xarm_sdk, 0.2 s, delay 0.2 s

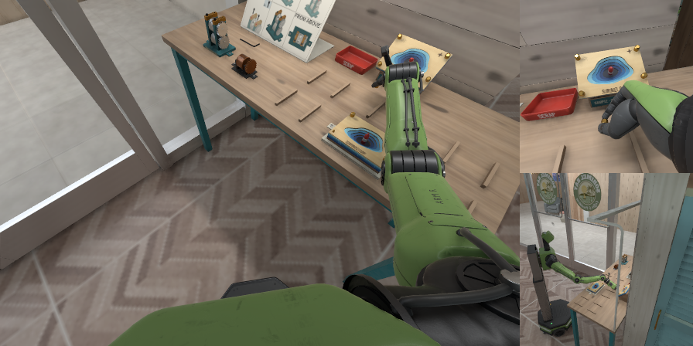R 728 -515 48, 63 12 -77, 21 -98 1, 3, tips 15 33 124, 16 58 126, 6 45 64, -10 42 57. Base. Head -8 58. Camera 118 -10 540, 53 -7 -85, -14 -99 0
arm.set_servo_cartesian([728.3, -515.1, 48.4, 179.0, -39.7, 12.6])
arm.set_gripper_position(27)
arm.move_thumb(15.2, 33.1, 124.2)
arm.move_index(15.7, 57.7, 126.0)
arm.move_middle(6.3, 44.6, 63.7)
arm.move_ring(-9.9, 42.2, 56.8)
base.move(0.0, 0.0, 0.0)
head.move(-8.1, 57.9)

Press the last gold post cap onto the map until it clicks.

arm.set_servo_cartesian([701.9, -469.6, 65.2, 177.6, -39.8, 14.9])
arm.set_gripper_position(1)
arm.move_thumb(16.2, 40.3, 122.5)
arm.move_index(16.7, 49.5, 123.3)
arm.move_middle(6.3, 44.7, 65.7)
arm.move_ring(-9.9, 42.2, 58.7)
base.move(0.2, 0.0, 0.0)
